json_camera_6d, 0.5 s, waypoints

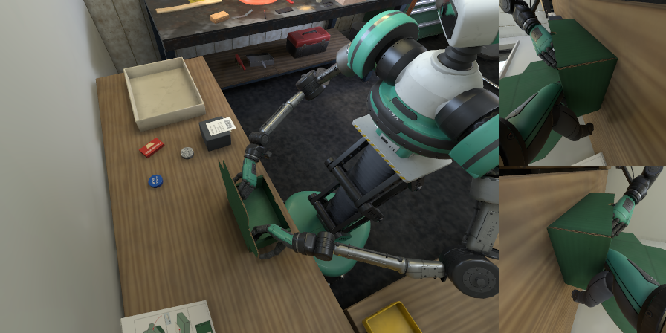R -60 96 932, -75 60 28, 41 75 -52, 44, tips 15 17 125, 21 76 126, 4 76 125, -12 77 122, -27 79 109. L 30 270 809, -75 61 26, 42 75 -51, 43, tips 15 -18 124, 21 -76 125, 4 -76 125, -12 -76 121, -27 -79 109. Base. Camera 867, 3 -56 -83
{"right": {"position": [-0.060, 0.096, 0.932], "rotation": [0.523, 0.268, 0.809, 0.412, 0.752, -0.515], "gripper": 0.044, "thumb": [0.015, 0.017, 0.125], "index": [0.021, 0.076, 0.126], "middle": [0.004, 0.076, 0.125], "ring": [-0.012, 0.077, 0.122], "little": [-0.027, 0.079, 0.109]}, "left": {"position": [0.030, 0.270, 0.809], "rotation": [0.505, 0.276, 0.818, 0.423, 0.747, -0.513], "gripper": 0.043, "thumb": [0.015, -0.018, 0.124], "index": [0.021, -0.076, 0.125], "middle": [0.004, -0.076, 0.125], "ring": [-0.012, -0.076, 0.121], "little": [-0.027, -0.079, 0.109]}, "base": [0.000, 0.000, 0.000]}

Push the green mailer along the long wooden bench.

{"right": {"position": [-0.106, 0.109, 0.921], "rotation": [0.523, 0.267, 0.809, 0.413, 0.751, -0.515], "gripper": 0.044, "thumb": [0.015, 0.017, 0.125], "index": [0.021, 0.076, 0.126], "middle": [0.004, 0.076, 0.125], "ring": [-0.012, 0.077, 0.122], "little": [-0.027, 0.078, 0.109]}, "left": {"position": [-0.015, 0.280, 0.800], "rotation": [0.505, 0.276, 0.818, 0.423, 0.747, -0.513], "gripper": 0.044, "thumb": [0.015, -0.017, 0.124], "index": [0.021, -0.076, 0.125], "middle": [0.004, -0.075, 0.125], "ring": [-0.013, -0.077, 0.121], "little": [-0.027, -0.079, 0.109]}, "base": [0.000, 0.000, 0.000]}
